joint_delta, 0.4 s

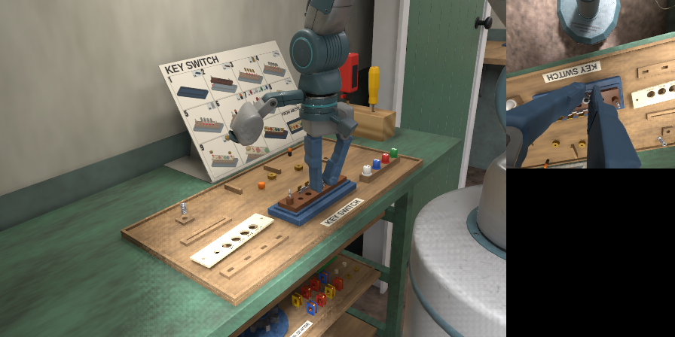R joints -12 26 133 1 21 18, 406 84 74, -1 1 -100, 12 99 0, 10. Torso joints 219. Camera -243 485 442, 85 -35 -40, -41 -91 -6

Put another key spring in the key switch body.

R530526449498527185498
